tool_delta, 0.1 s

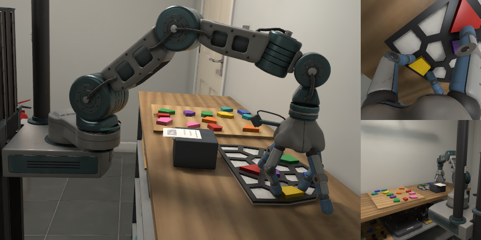R 274 329 733, 0 100 0, 94 0 35, 47, tips 0 -32 158, 113 0 147, 0 34 157, -113 0 147. Base. Camera 359, 2 26 97, 100 -9 0

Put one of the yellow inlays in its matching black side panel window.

R500500494500500500503t500499500i501500499m500501500r499500499 B500500500
